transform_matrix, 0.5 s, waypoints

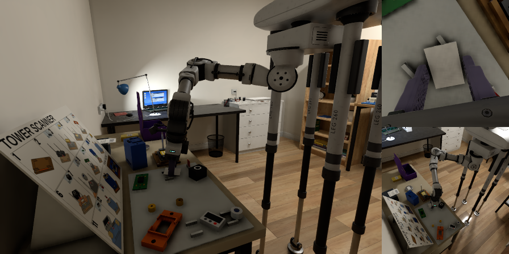R 701 -19 846, 9 -23 -97, -44 -88 17, 45. Base. Camera 862 607 1160, -34 -91 -24, -93 36 -3
matrix: 0.892 -0.444 0.087 0.701 -0.416 -0.880 -0.229 -0.019 0.178 0.168 -0.970 0.846; gripper: 0.045
base: 0.000 0.000 0.000

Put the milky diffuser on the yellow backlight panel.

matrix: 0.894 -0.439 0.092 0.701 -0.410 -0.883 -0.227 -0.019 0.181 0.165 -0.970 0.844; gripper: 0.040
